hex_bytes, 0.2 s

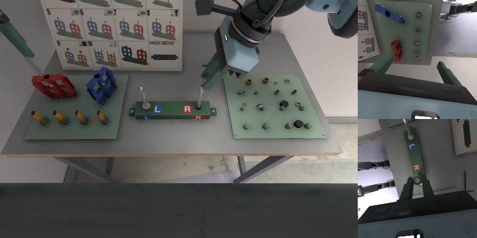R 67 301 279, -38 93 0, 0 0 100, 22. L -331 241 243, -1 100 -1, -17 -1 -99, 110. Base. Head 0 60. Camera 438, 0 87 50, 100 0 0

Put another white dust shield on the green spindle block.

819801839800800800D77800800800800800800000800800800800800
